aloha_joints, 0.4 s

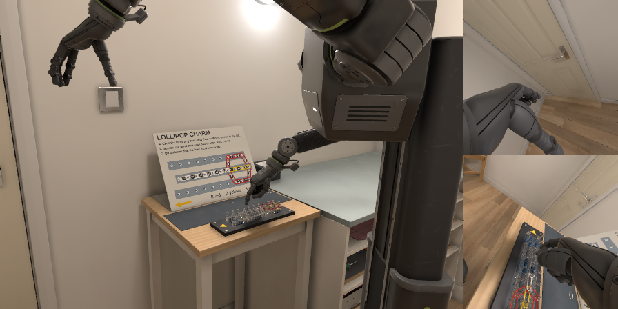R joints -59 30 21 125 52 -37 -28, 216 -337 68, 0 -1 -100, 94 33 -1, 0, tips 28 67 79, 24 92 102, 5 33 58, -8 30 54, -19 32 48. L joints 123 28 -112 98 83 -67 72, 568 71 461, 0 0 -100, -100 0 0, 81, tips 13 10 103, 18 -89 104, 3 -89 105, -11 -90 102, -24 -88 86. Torso joints 859. Base. Camera 238 682 466, 7 -97 -23, -100 -8 1
[2.154, 0.485, -1.957, 1.712, 1.450, -1.170, 1.262, 1.00, 0.013, 0.010, 0.103, 0.018, -0.089, 0.104, 0.003, -0.089, 0.105, -0.011, -0.090, 0.102, -0.024, -0.088, 0.086, -1.032, 0.519, 0.369, 2.189, 0.912, -0.648, -0.492, 0.00, 0.028, 0.067, 0.079, 0.024, 0.092, 0.102, 0.005, 0.033, 0.058, -0.008, 0.030, 0.054, -0.019, 0.032, 0.048, 0.859, 0.000, 0.000, 0.000]

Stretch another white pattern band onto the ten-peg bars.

[2.153, 0.484, -1.958, 1.713, 1.448, -1.169, 1.264, 1.00, 0.013, 0.010, 0.103, 0.018, -0.089, 0.104, 0.003, -0.089, 0.105, -0.011, -0.090, 0.102, -0.024, -0.088, 0.086, -1.061, 0.603, 0.386, 2.161, 1.022, -0.651, -0.596, 0.00, 0.027, 0.066, 0.080, 0.024, 0.092, 0.102, 0.005, 0.034, 0.054, -0.008, 0.031, 0.049, -0.018, 0.031, 0.046, 0.860, 0.000, 0.000, 0.000]
